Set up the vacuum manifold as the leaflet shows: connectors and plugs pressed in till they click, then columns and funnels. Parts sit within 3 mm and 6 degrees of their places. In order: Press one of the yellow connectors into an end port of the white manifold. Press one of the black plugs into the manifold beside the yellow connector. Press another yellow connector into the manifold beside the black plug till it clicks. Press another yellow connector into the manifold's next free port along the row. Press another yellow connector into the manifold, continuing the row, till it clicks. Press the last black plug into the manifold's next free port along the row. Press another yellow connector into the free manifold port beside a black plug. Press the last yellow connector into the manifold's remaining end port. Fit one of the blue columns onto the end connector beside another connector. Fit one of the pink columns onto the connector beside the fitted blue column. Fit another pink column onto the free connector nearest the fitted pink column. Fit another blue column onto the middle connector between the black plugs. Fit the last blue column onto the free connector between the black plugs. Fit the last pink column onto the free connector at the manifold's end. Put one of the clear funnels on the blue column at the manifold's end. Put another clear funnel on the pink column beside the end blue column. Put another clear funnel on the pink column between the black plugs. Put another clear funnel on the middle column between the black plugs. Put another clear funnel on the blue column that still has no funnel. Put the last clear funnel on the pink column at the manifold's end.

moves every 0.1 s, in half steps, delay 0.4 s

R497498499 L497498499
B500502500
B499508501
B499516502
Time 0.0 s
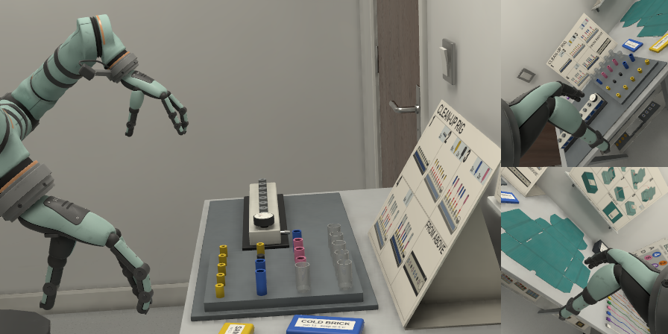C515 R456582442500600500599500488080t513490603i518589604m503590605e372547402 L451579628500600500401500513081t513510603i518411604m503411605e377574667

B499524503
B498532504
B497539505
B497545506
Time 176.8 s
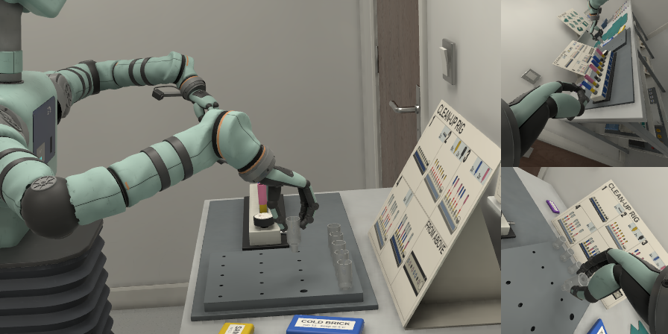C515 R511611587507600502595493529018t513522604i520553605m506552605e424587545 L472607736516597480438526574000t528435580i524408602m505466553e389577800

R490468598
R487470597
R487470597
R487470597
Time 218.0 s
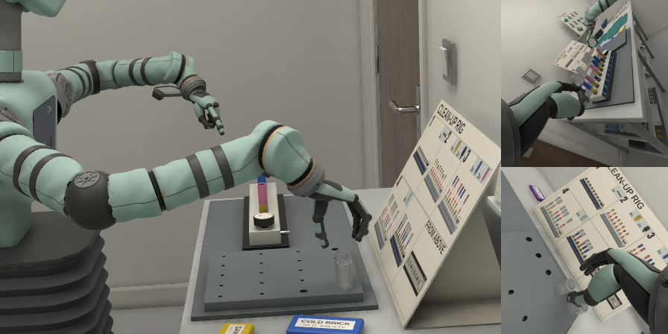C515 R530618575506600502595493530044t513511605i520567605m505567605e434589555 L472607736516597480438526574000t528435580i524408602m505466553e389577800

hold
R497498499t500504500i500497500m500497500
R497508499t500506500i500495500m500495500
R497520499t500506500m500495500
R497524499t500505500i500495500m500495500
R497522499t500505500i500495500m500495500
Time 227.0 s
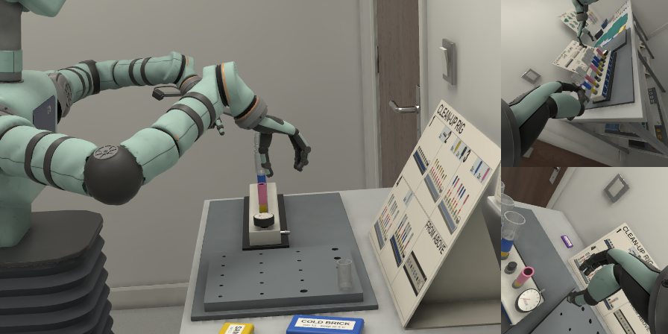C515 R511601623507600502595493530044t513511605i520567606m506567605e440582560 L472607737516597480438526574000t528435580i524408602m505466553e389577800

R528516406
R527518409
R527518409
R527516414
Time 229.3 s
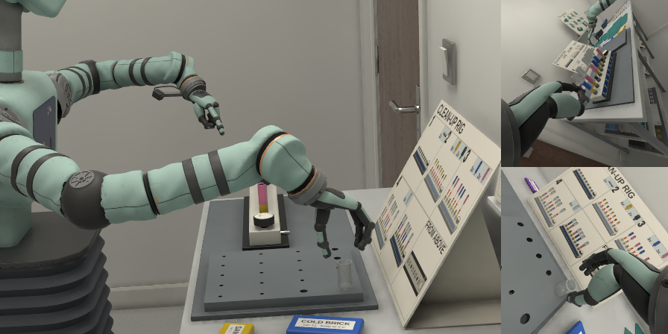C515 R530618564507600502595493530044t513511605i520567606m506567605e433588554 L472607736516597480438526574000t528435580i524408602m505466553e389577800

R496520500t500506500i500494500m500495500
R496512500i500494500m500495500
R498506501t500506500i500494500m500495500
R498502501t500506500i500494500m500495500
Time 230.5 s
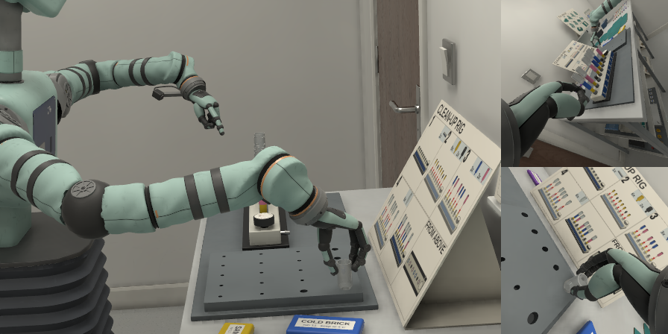C515 R530626564507600502595493530019t512522605i520554606m506554606e433592554 L472607736516597480438526574000t528435580i524408602m505466553e389577800

R471452563
R463460585
R460464593
R459466593
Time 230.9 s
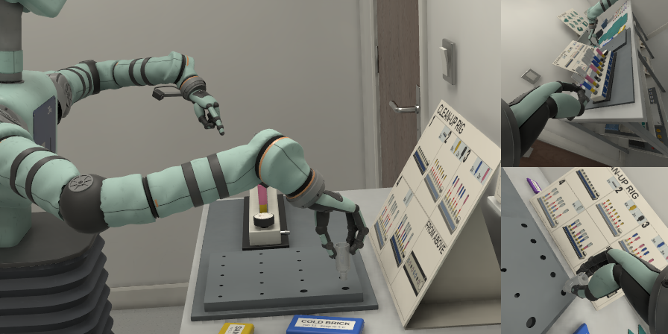C515 R529619568507600502595493530018t512524605i520554606m505555605e433590553 L472607736516597480438526574000t528435580i524408602m505466553e389577800

R459466593
R459464595
R459466595
R459466595
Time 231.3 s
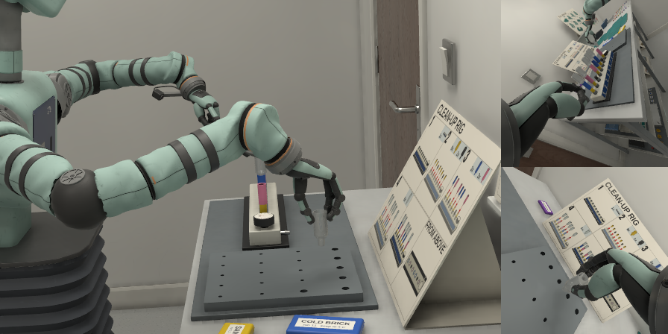C515 R520609589507600501595493530018t512524605i520554606m505555605e430586550 L472607737516597480438526574000t528435580i524408602m505466553e389577800

R460464593
R460464593
R462466587
R463470580
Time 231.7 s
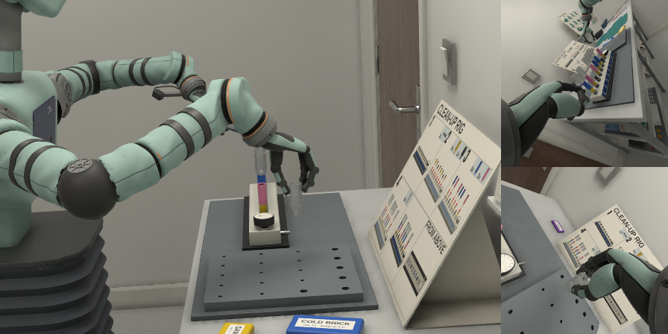C515 R512603607507600501595493530018t512524605i520554606m505555605e433584552 L472607737516597480438526574000t528435580i524408602m505466553e389577800

R468476567
R475480554
R482488540
R486496527
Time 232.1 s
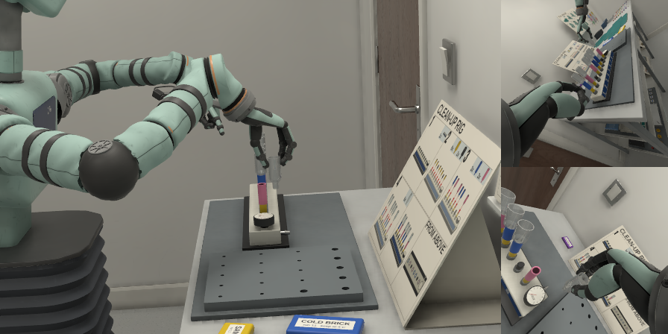C515 R504596628507600501595493530018t512524605i520554606m505555605e440579559 L472607737516597480438526574000t528435580i524408602m505466553e389577800

R491502513
R495504504
hold
hold
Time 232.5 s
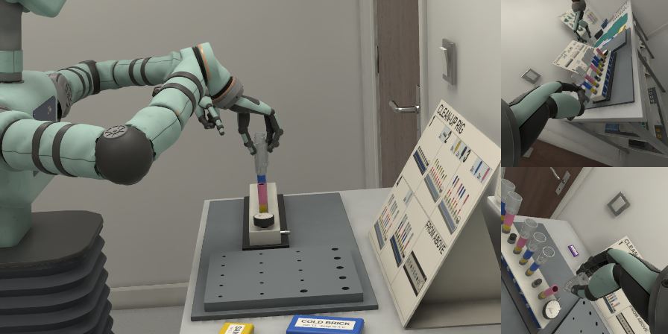C515 R499593639507600502595493530018t512524605i520554606m505555605e445575566 L472607737516597480438526574000t528435580i524408602m505466553e389577800

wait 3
R496498497
hold
R498498496
hold
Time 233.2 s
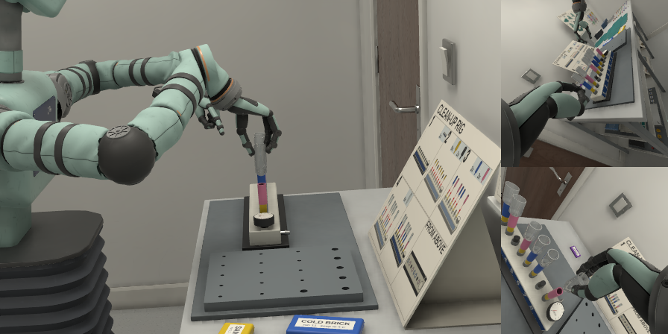C515 R499594641507600502595493530018t512524605i520554606m505555605e446575567 L472607737516597480438526574000t528435580i524408602m505466553e389577800

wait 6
R496504500
R495512503
R496514500
R497512499
R499508498t500509498i499493498
R497508499
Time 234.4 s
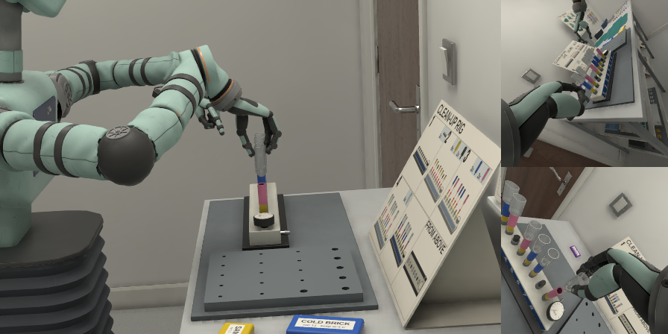C515 R499595640507600502595493530018t512524605i520554606m505555605e446576567 L472607737516597480438526574000t528435580i524408602m505466553e389577800

R496512497
R497514495
R498512496
R498508496
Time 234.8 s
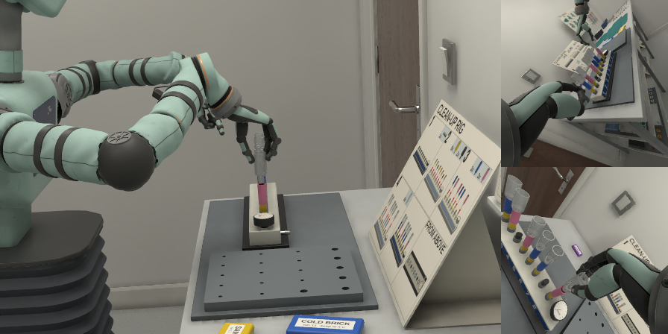C515 R499598641507600502595493530018t512524605i520554606m505555605e446578567 L472607737516597480438526574000t528435580i524408602m505466553e389577800

hold
R497500499
R497500499
Re502510504
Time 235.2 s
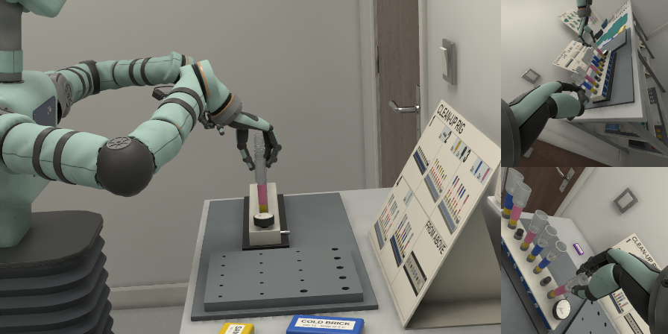C515 R498602641507600502595493530018t512523605i521553606m505554605e445580566 L472607737516597480438526574000t528435580i524408602m505466553e389577800

Rt502509498
hold
Rt502507499i499495499m500497499
R499498498t500502500i500498500m500499500
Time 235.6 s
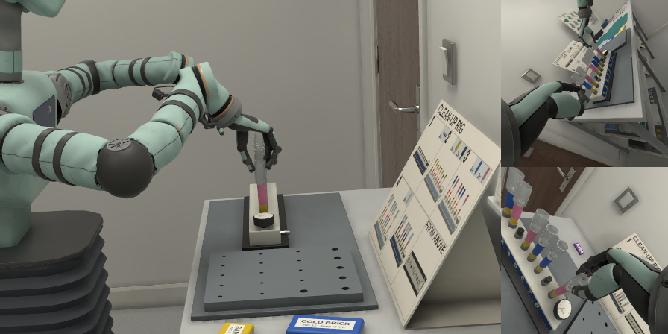C515 R498602641507600502595493530017t511524605i520553606m505554605e445580566 L472607737516597480438526574000t528435580i524408602m505466553e389577800

Rt499500500i500501500m500501500
R499498498t500499500i500502500m500502500
Rt500499500i500502500m500502500
Rt500498500i500503500m500503500
R496496497t500495500i500507500m500506500
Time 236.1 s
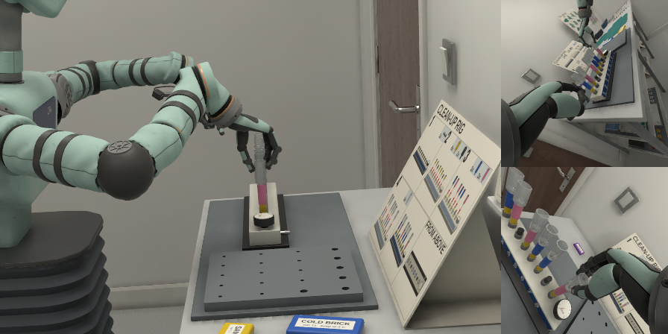C515 R499602641507600502595493530019t512522605i521553606m505555605e445581566 L472607737516597480438526574000t528435580i524408602m505466553e389577800

Rt501490499i500511499m500511500
R497494499t501486499i499515499m500515500
R497484499t501485499i499515499m500515500
R496472497m500509500
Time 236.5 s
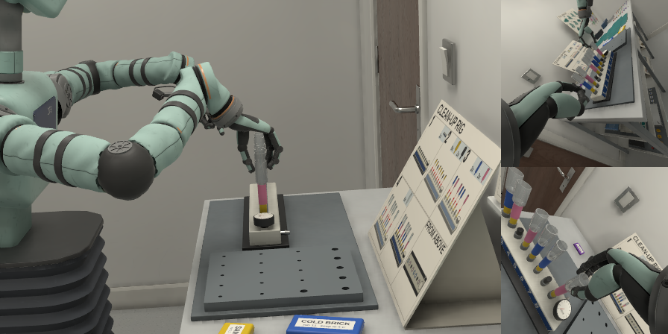C515 R499602641507600502595493530023t511521605i521556606m505557605e445581566 L472607737516597480438526574000t528435580i524408602m505466553e389577800

R492456497
R483442497i500502500
R455446499
R426458498
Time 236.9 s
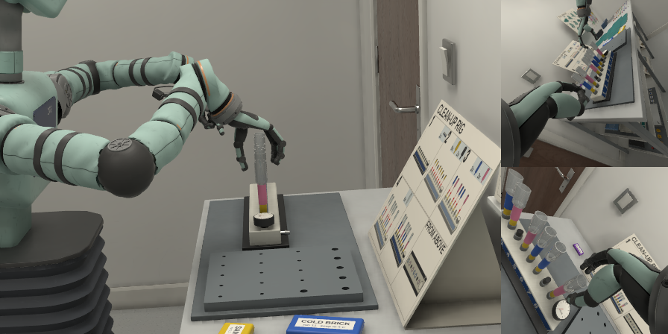C515 R498599640507600502595493530057t512505604i520574605m505575605e445579566 L472607737516597480438526574000t528435580i524408602m505466553e389577800

R412470498
R411478499
R422482500
R437486499e490474494
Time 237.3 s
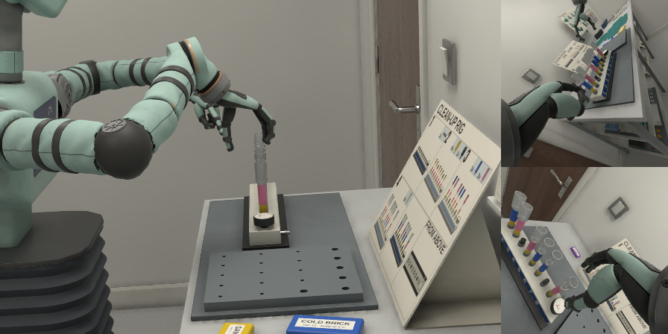C515 R489589641507600502595493530060t512503604i520576605m505575605e444570564 L472607737516597480438526574000t528435580i524408602m505466553e389577800

R451488499e493482495
R460490499e495482498
R470494499e496488495
R481494498e497492499
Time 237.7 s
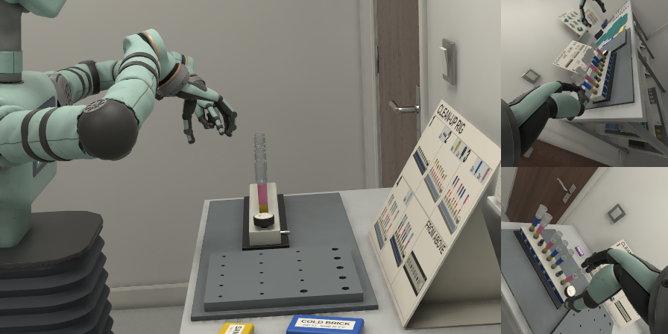C515 R473585641507600502595492530060t512503604i520576605m505575605e441562560 L472607737516597480438526574000t528435580i524408602m505466553e389577800

R488496499e500498500
R495498498
hold
hold
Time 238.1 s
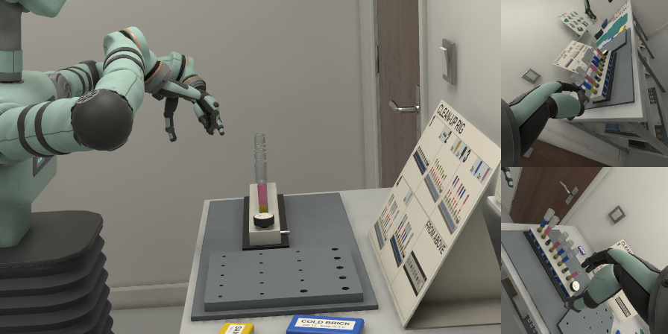C515 R467584641507600502595493530060t512503604i520576605m505575605e440559560 L472607737516597480438526574000t528435580i524408602m505466553e389577800

hold
hold
hold
hold
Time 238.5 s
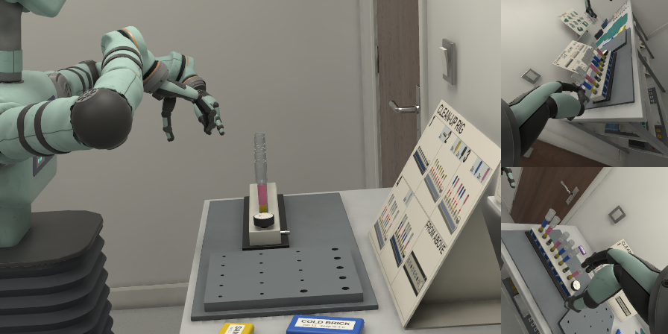C515 R466584641507600502595493530060t512503604i520576605m505575605e440559560 L472607737516597480438526574000t528435580i524408602m505466553e389577800

hold
hold
hold
hold
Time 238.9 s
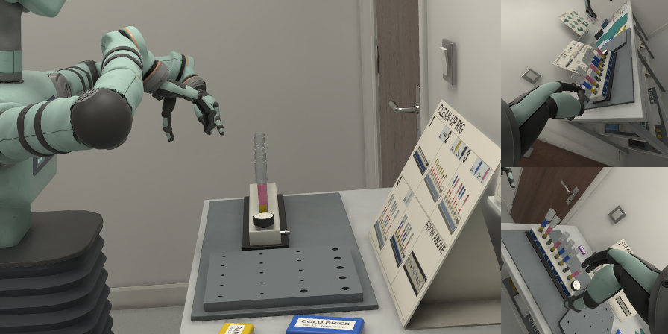C515 R466584641507600502595493530060t512503604i520576605m505575605e440559560 L472607737516597480438526574000t528435580i524408602m505466553e389577800

done
